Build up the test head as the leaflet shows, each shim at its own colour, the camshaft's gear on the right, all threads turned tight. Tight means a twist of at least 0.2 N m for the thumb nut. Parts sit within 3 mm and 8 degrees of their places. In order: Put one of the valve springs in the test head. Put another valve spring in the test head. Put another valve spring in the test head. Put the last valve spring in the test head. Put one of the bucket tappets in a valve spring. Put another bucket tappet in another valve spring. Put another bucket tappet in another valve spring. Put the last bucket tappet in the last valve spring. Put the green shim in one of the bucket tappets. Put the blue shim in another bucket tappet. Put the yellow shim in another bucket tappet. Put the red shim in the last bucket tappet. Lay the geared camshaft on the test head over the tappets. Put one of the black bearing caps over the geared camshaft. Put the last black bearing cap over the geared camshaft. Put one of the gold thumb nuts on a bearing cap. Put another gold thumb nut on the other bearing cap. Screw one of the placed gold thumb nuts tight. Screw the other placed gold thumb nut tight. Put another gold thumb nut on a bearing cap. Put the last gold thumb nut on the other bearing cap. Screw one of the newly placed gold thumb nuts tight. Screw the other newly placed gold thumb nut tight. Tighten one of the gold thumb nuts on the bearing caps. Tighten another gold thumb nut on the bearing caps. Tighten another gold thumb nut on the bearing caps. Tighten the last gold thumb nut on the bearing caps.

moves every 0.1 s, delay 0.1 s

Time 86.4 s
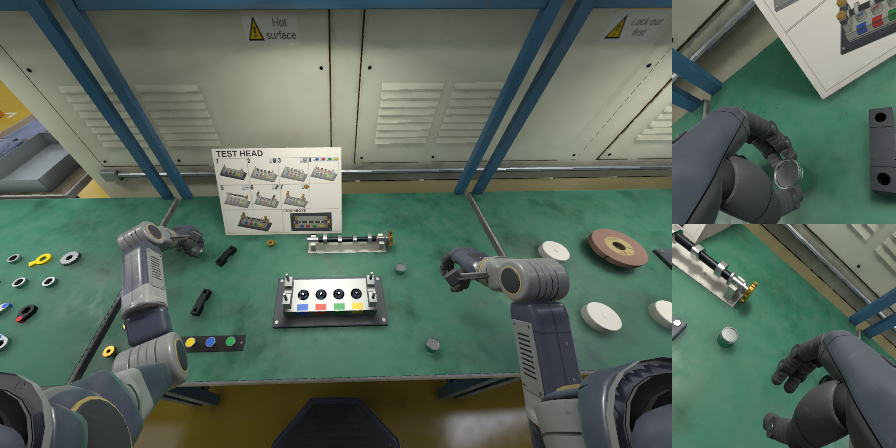C550 R573642325500600500495500600028t515525624i524568625m506568626r490540566l479540559e584631234 L387669366499600500513500401022t515471624i524434625m506433625r490459557l479460552e423625271

L528475488500498500500r499499499l500499499
L538475484500497500500
L544475483500497500500
L546476482500497499500r500498499
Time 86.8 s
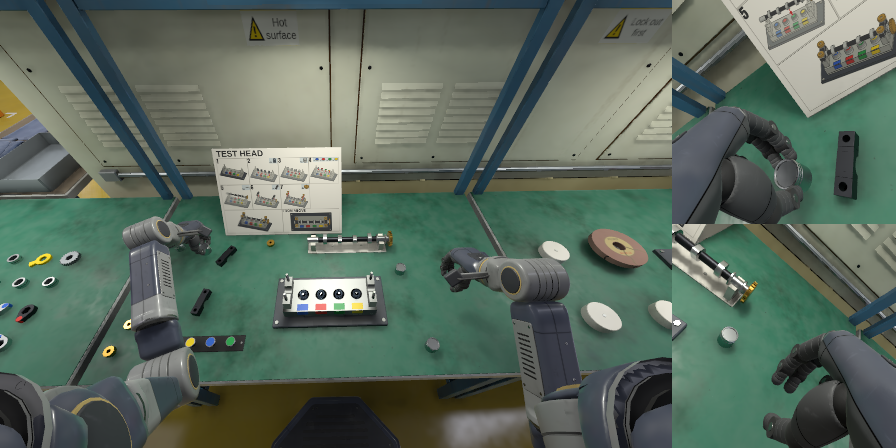C550 R573642325500600500495500600028t515525624i524568625m506568626r490540566l479540559e584631234 L399660361499600501516501401022t515471624i524434625m506433625r490459557l478459551e428629267

L547477482499497499500
L547478481499497500500
L547479481500497500500
L548481481500497500500
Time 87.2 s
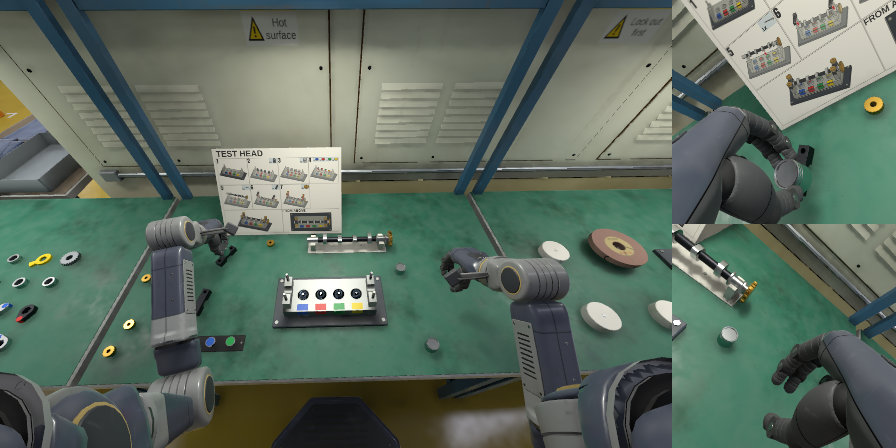C550 R573642325500600500495500600028t515525624i524568625m506568626r490540566l479540559e584631234 L419650354499600501521501402022t515471624i524434625m506433625r490457556l478459551e436633260

L548482481499497499500
L548484481499497499500
L548485481500497500500
L549487480500497500500
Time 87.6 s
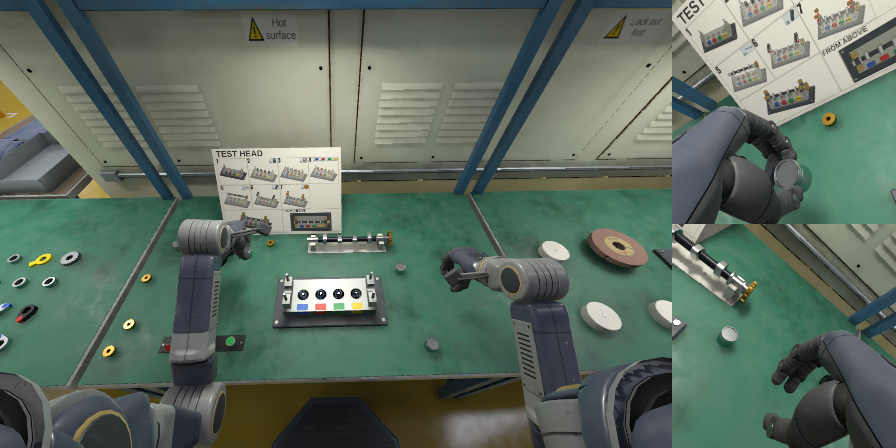C550 R573642325500600500495500600028t515525624i524568625m506568626r490540566l479540559e583631234 L443642345500600501526501403022t515471624i524434625m506433625r490457556l478459551e442635256

L549488480
L549491480499498500500e502499505
L549494480499497500500
L549498481500496499500
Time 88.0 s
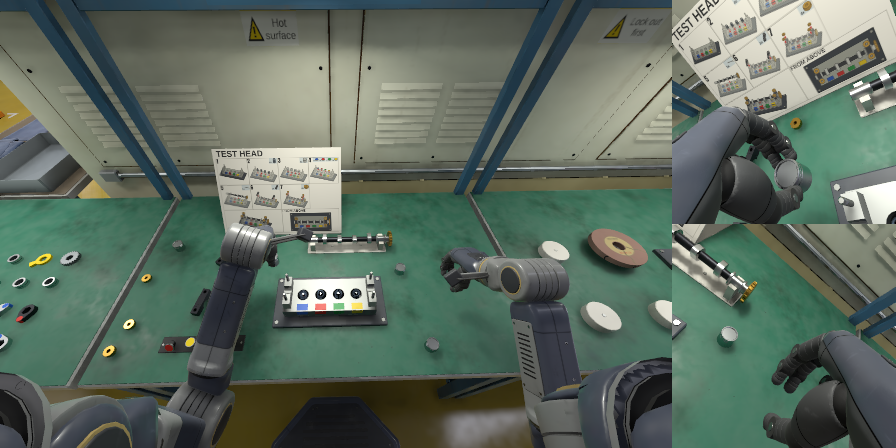C550 R573642326500600500495500600028t515525624i524568625m506568626r490540566l479540559e583631234 L464638337499600500530501405022t515471624i524434625m506433625r490457556l478459551e444635257

L549503481500497499500
L545512481500497500500
L540520483500497500500
L531528487
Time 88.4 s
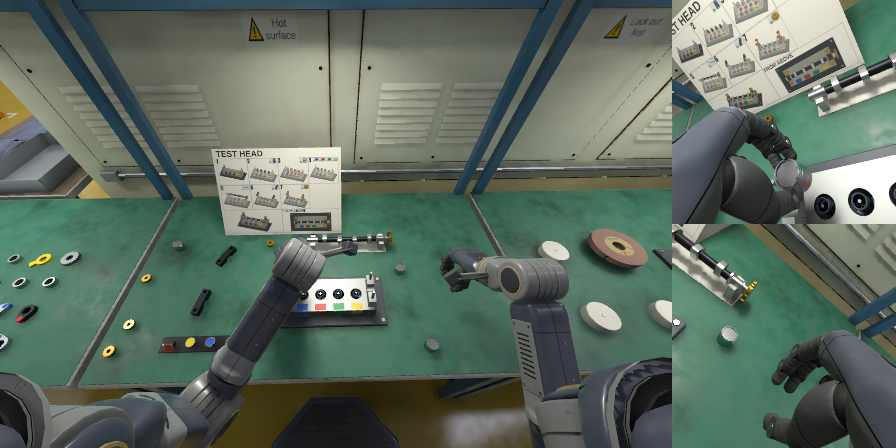C550 R573642326500600500495500600028t515525624i524568625m506568626r490540566l479540559e583631234 L484643329499600501535501406022t515471624i524434625m506433625r490457556l478459551e447635258

L521533491499498499500
L511531494
L504524497500498500500
L501513499
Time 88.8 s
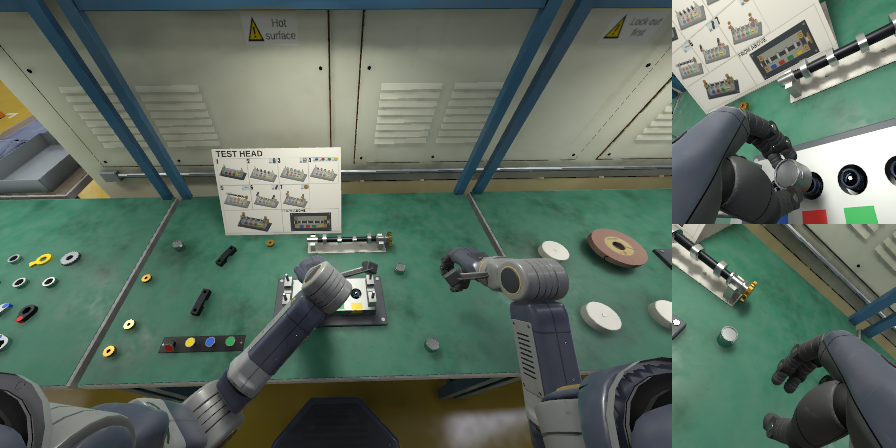C550 R573642326500600500495500600028t515525624i524568625m506568626r490540566l479540559e583631234 L491655327500600500537500407022t515471624i524434625m506433625r490457556l478459551e447636254

L500504499
L499500499
hold
hold
hold
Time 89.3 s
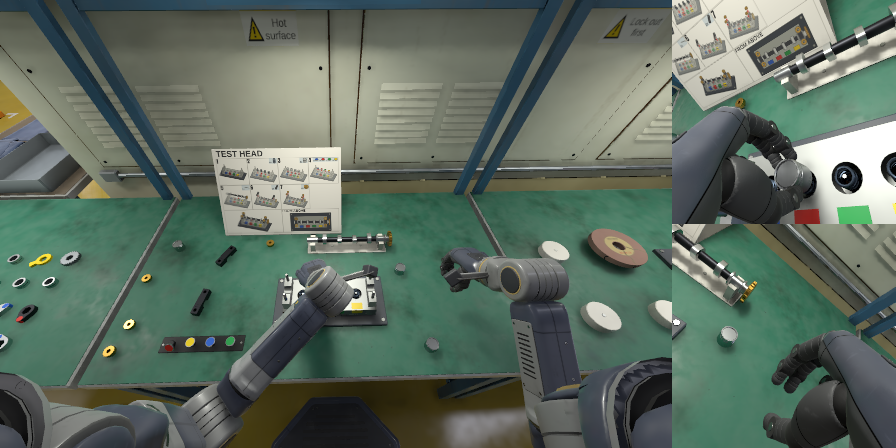C550 R573642326500600500495500600028t515525624i524568625m506568626r490540566l479540559e583631234 L491658327499600500538500407022t515471624i524434625m506433625r490457556l478459551e447636253

L498499499
hold
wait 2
L499501499
L499503498
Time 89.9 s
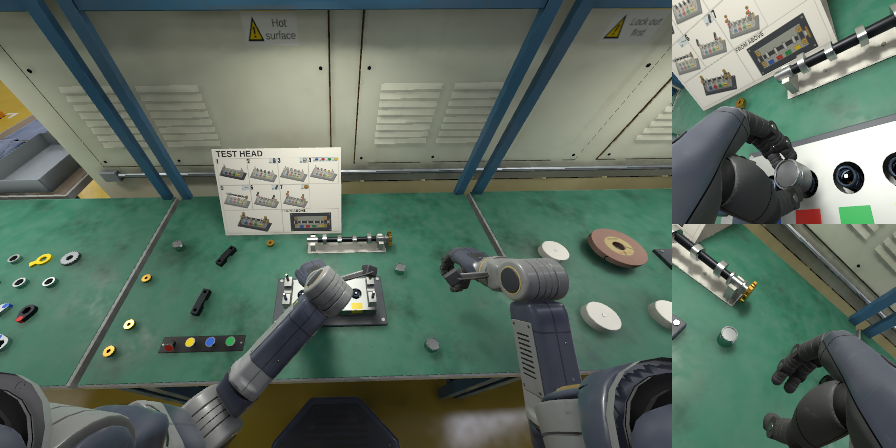C550 R573642326500600500495500600028t515525624i524568625m506568626r490540566l479540559e583631234 L491658327499600500538500407022t515471624i524434625m506433625r490457556l478459551e447636253

L499504498
L499505498
L499505499
L499505499
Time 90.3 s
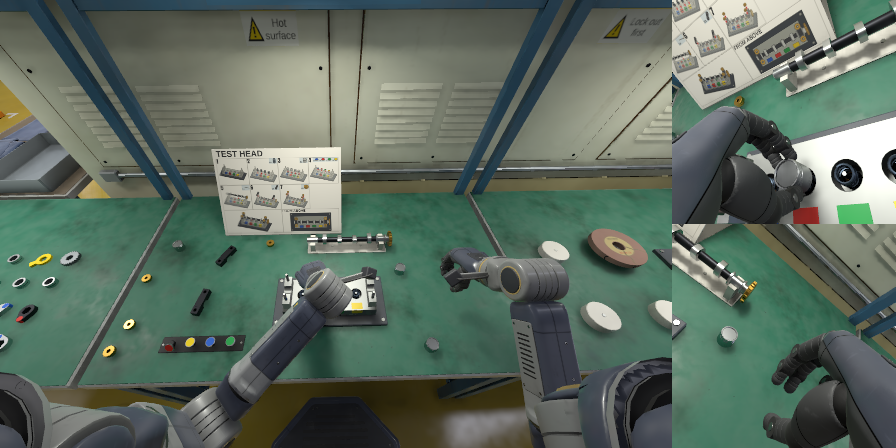C550 R573642326500600500495500600028t515525624i524568625m506568626r490540566l479540559e583631234 L490660327499600500538500407022t515471624i524434625m506433625r490457556l478459551e447637251

L499505499
L499505499
L499506499t503473490m500513495
L499505500
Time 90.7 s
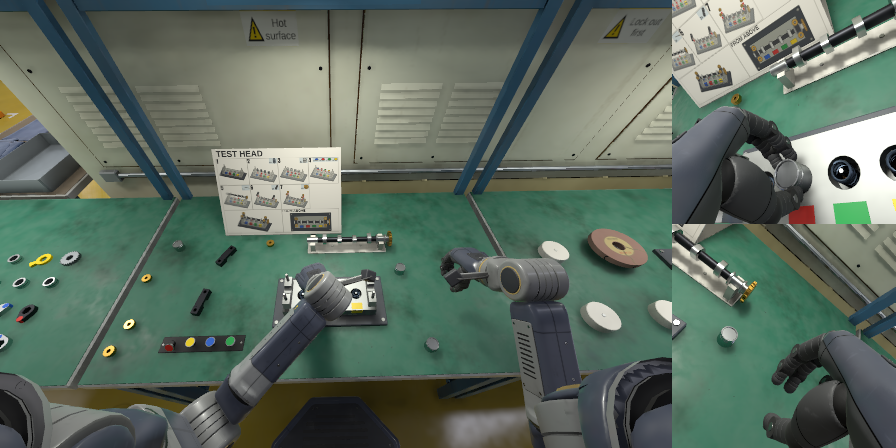C550 R573642326500600500495500600028t515525624i524568625m506568626r490540566l479540559e583631234 L490662327499600500538500407022t515471624i524434625m506434625r490457556l478459551e447637250

L500505500
hold
L499501499
hold
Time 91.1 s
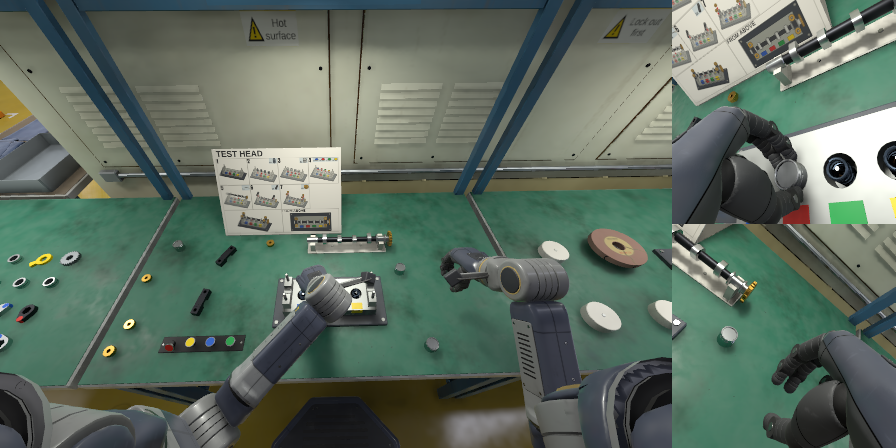C550 R573642326500600500495500600028t515525624i524568625m506568626r490540566l479540559e583631234 L490664327499600500538500407022t515471624i524434625m507434625r490457556l478459551e447637249

hold
R494506507t500494500i500506500m500506500 Lt502482494i498510497m499509497
R488513515501498500500t500491500i500509500m500509500 Lt501496499i499502499m500502499
R482520523501496500500 Lt500501500i500499500m500499500
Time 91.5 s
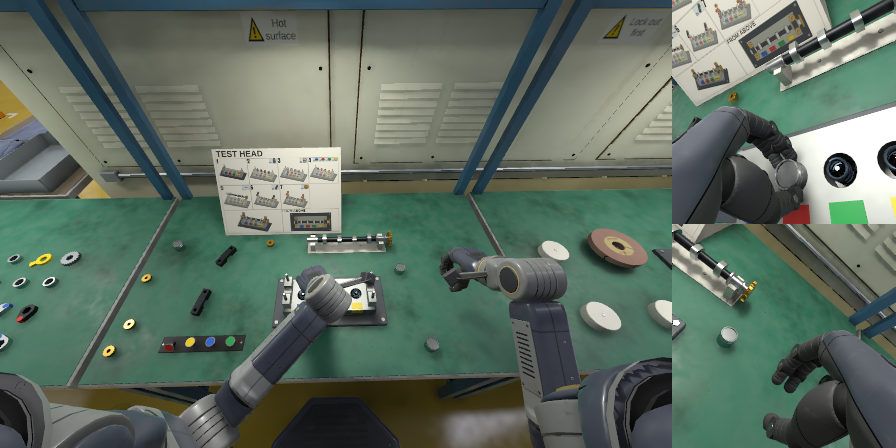C550 R571644328500600500495500600034t515522624i524571625m506572626r490540566l479540559e583631236 L490664327499600500538500407023t515472624i524434625m507434625r490457556l478459551e447637249

R479524528500495499500 L499500499500501499500t500502500i500498500m500498500
R477526531500494500500 Lt500503500i500497500m500497500
R477526532501494500500 L500498499500500500500t500501500i500499500m500499500
R477525531501495500500 L499489499t500507500i500493500m500493500r500501502l500501502
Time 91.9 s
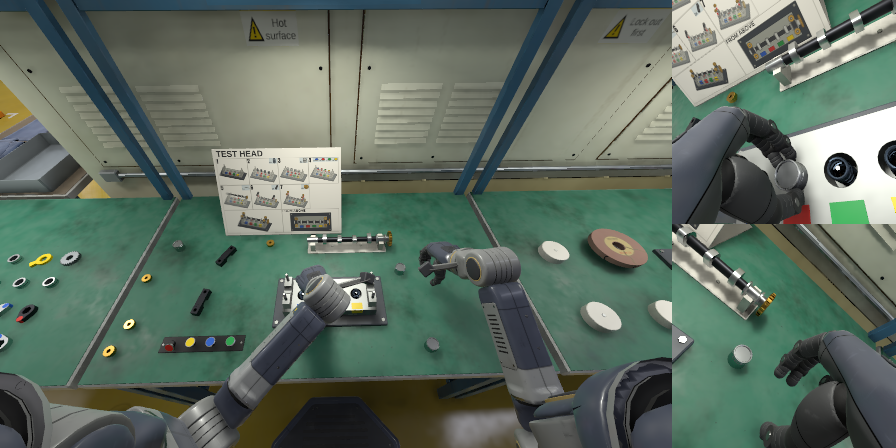C550 R562655340500600499487501599046t515516624i524577625m506577626r490540566l479540559e586631246 L490664327500600500537500407029t515475624i524431625m507431625r490457556l478459551e447637249

R479524528501496500500e509494527 L497479500500499500500t500509500i500492500m500492500r500503503l500501504
R484518522501497500500e507494522 L491472503t500507500r500502506l500501503
R489512515501497500500 L483470506500499500500r500501503l501501505
R494506508 L471472510500499500500r500500502
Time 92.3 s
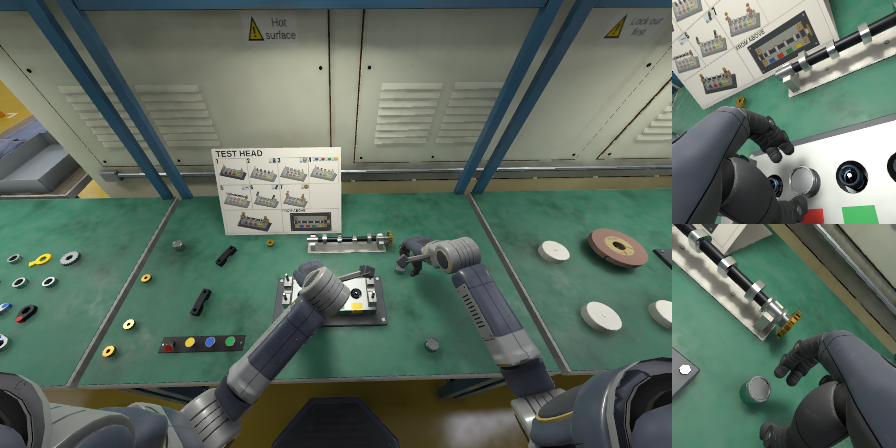C550 R554664351500600499481501598046t515516624i524577625m506577626r490540566l479540559e588628255 L488655328500600500538500407045t515483624i524423625m507423625r490460561l478460555e447636252

L462475514500498500500r500500502l501501504
L456481516500498500500l500500502
L454486518r500500502
R499499499 L453491518501498500500r500500502
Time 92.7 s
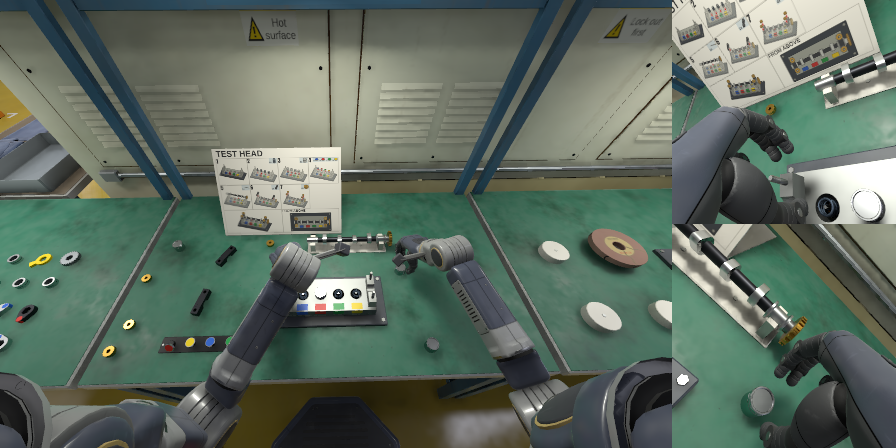C550 R554666353500600500480500598046t515516624i524577625m506577626r490540566l479540559e588628256 L471645334500600500540500408046t515484624i524423625m507423625r490460563l478461559e446636254

L452494518r500500502
L452496518500498500500i499500500r500500502
L452498518500498500500
L453499518e489497510
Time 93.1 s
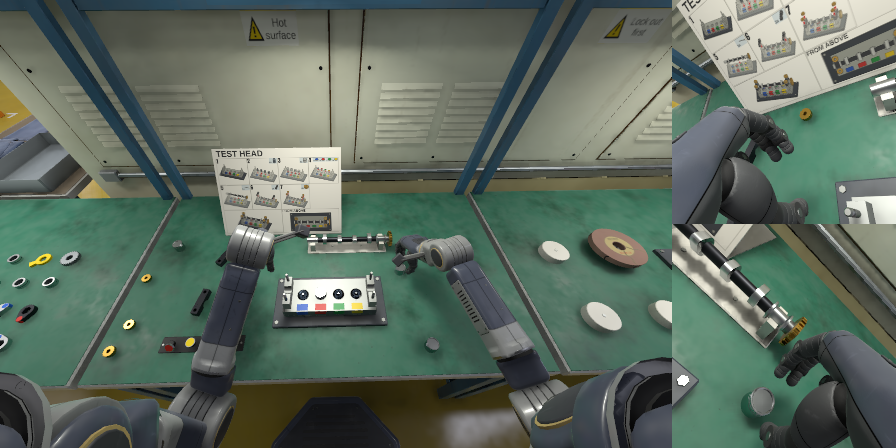C550 R554666353500600500480500598046t515516624i524577625m506577626r490540566l479540559e588628256 L453643341500600500542500409046t515484624i524423625m507423625r490460565l478461559e444636255

L453501518500498500500e487496511
L452502518
L452503518501498501500
L453505518501498501500
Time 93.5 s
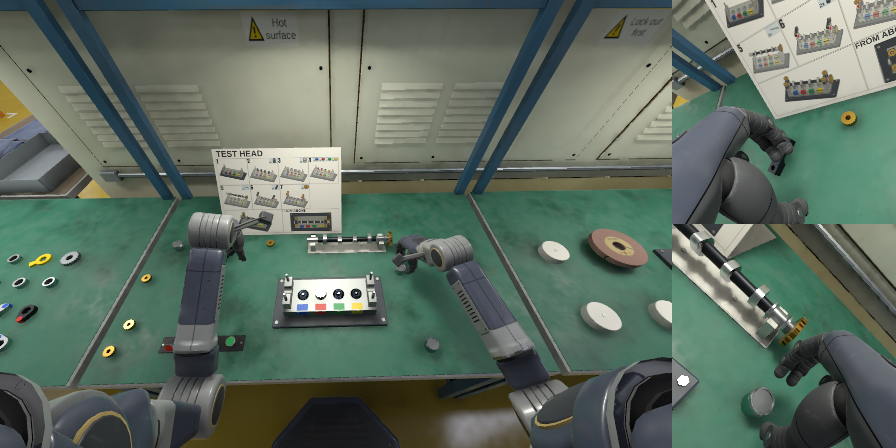C550 R554666353500600500480500598046t515516624i524577625m506577626r490540566l479540559e588628256 L430644350500600499545499411046t515484624i523423625m507423625r490460566l478461559e438634261

L453506518501498500500
L453506518501498500500
L453507518500498500500
L453508518500498500500
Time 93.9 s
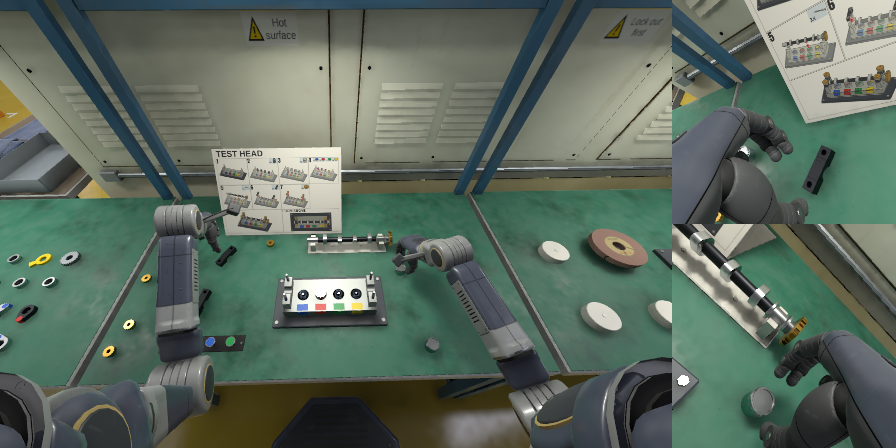C550 R554666353500600500480500598046t515516624i524577625m506577626r490540566l479540559e588628256 L409647359500600500547500412046t515484624i523423625m507423625r490460566l478461559e432630268

L454509518501498501500
L454511517501498501500
L454513517
L456514517501498500500
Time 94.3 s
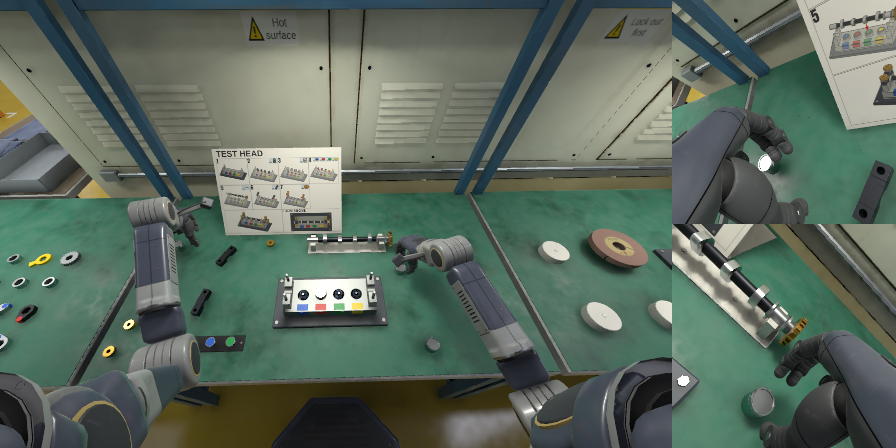C550 R554666353500600500480500598046t515516624i524577625m506577626r490540566l479540559e588628256 L391651366500600500549500413046t515484624i523423625m507423625r490460566l478461559e427626273

L456516517
L459519516500498500500
L463521514500498501500
L476521510
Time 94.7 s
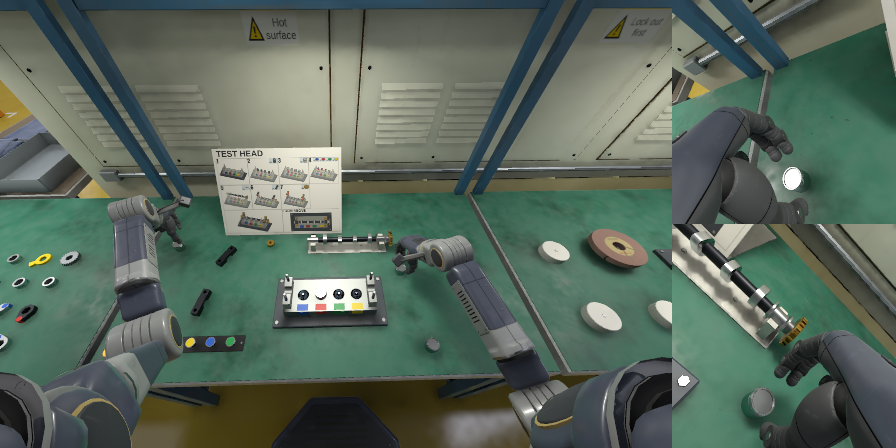C550 R554666352500600500480500598046t515516624i524577625m506577626r490540566l479540559e588628255 L370659374501600499552499415046t515484624i523423625m507423625r490460566l478461559e417614283

L487518505501499501500
L496510501
hold
hold
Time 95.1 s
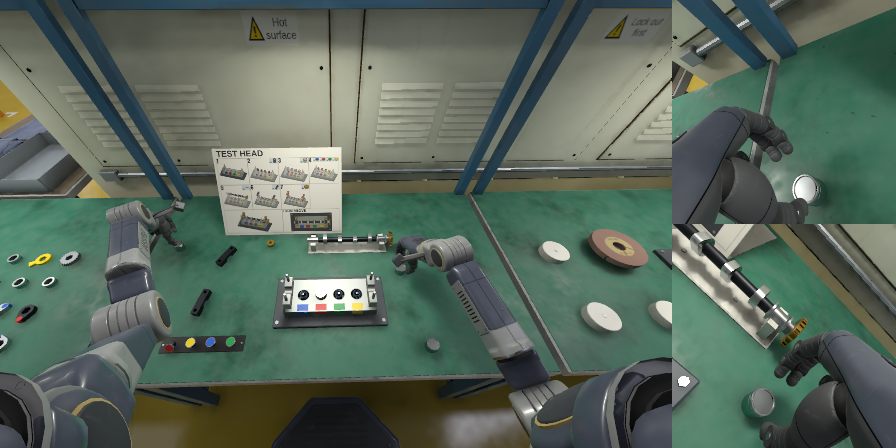C550 R554666352500600500480500598046t515516624i524577625m506577626r490540566l479540559e589628255 L364666376500600500553500415046t515484624i523423625m507423625r490460566l478461559e415612285

L501499499
R500501499
R499505500
R498510500
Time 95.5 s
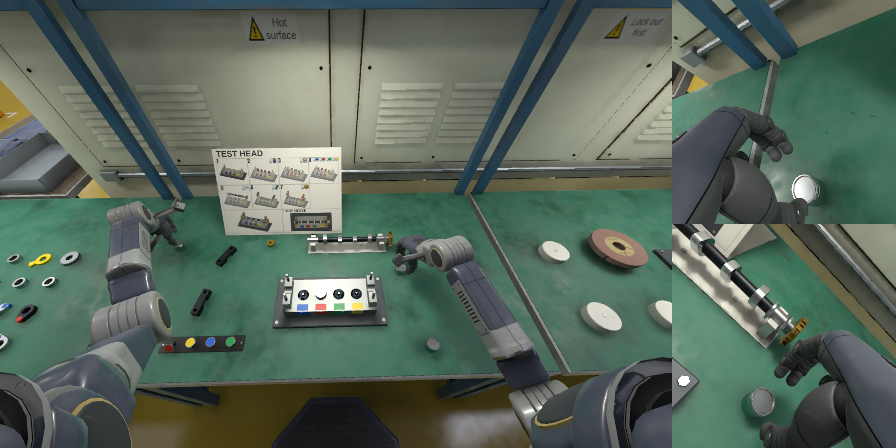C550 R554666353500600500480500598046t515516624i524577625m506577626r490540566l479540559e588628255 L364666376500600500553500415046t515484624i523423625m507423625r490460566l478461559e415612285

R498513500
R499513499
R500511499
R501508499t500505500i500496500m500495500
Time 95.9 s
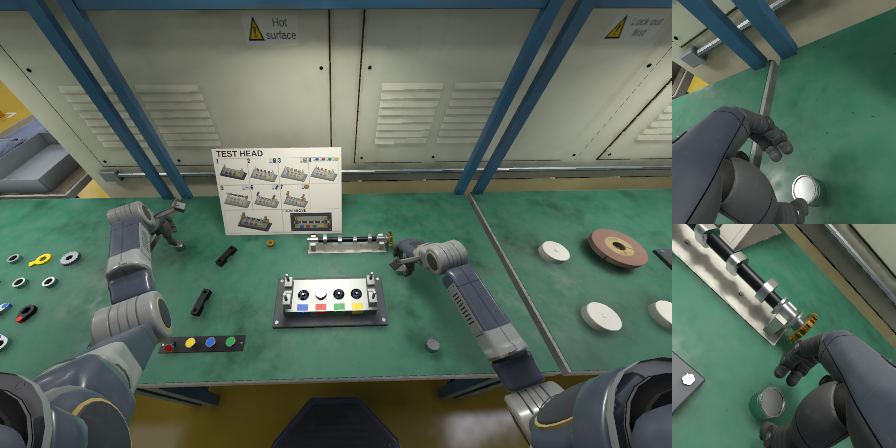C550 R553671353500600500480500598046t515516624i524577625m506577626r490540566l479540559e586629255 L364666376500600500553500415046t515484624i523423625m507423625r490460566l478461559e415612285

Rt500513500i500488500m500487500
R501501499i500488500m500487500
Rt501504500i499498500m500498499
Rt501511497i499496498m500496497r500500498l500500499
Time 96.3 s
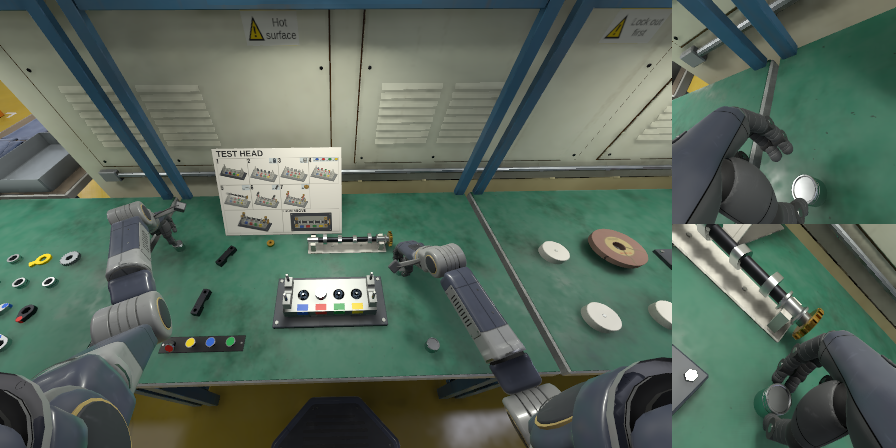C550 R553673353500600500480500598026t515526625i524567626m506566626r490540566l479540559e586630254 L364666376500600500553500415046t515484624i523423625m507423625r490460566l478461559e415612285

Rt502523493i498490497m500491496r500500497l500500497
Rt503527490i498486496m500488495r500500497
Rt502525491r500500497l501501498
Rt503526490i498484495m499486495r500500497l501501498
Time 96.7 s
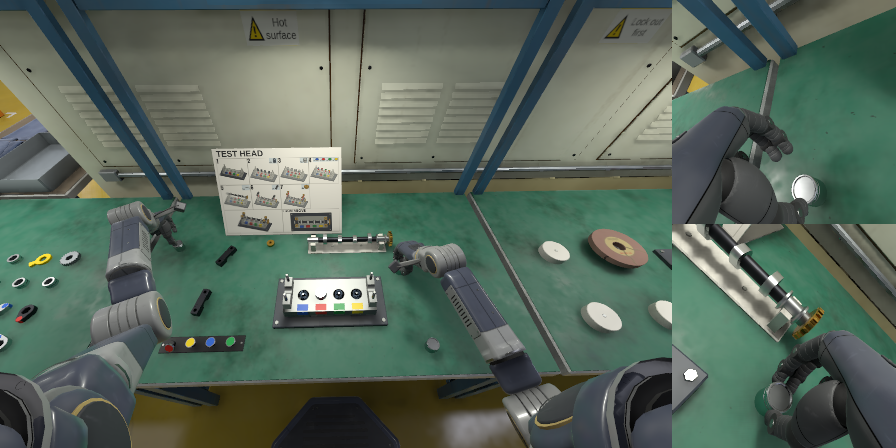C550 R553673353500600500480500598023t515529624i523568625m506566624r490540563l479540556e586630254 L364666376500600500553500415046t515484624i523423625m507423625r490460566l478461559e415612285

Rr500500497l501501498
R500499499r500500497l500500498
R500498499r500501497l500500498
R500495499
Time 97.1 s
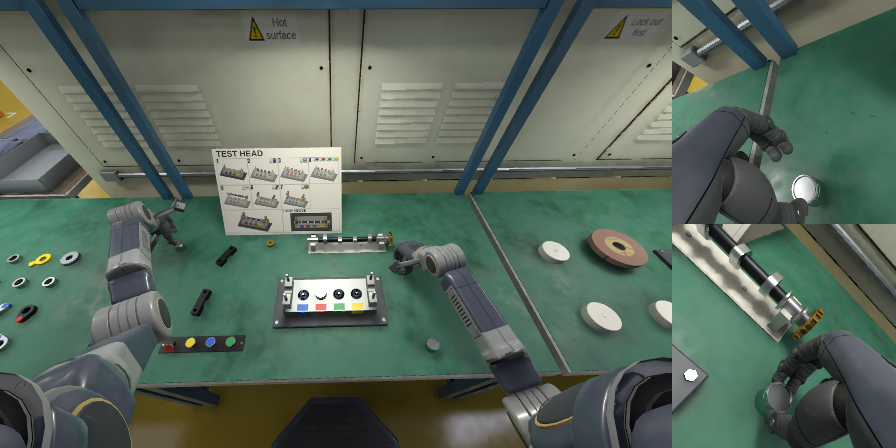C550 R553673353500600500480500598022t515529624i523567625m505565625r490540559l479541554e586630254 L364666376500600500553500415046t515484624i523423625m507423625r490460566l478461559e415612285

R500487499t502526491r500501498l500501498
R498478498
R492469495e507495508
R485462491t502526490r499501499e506495510
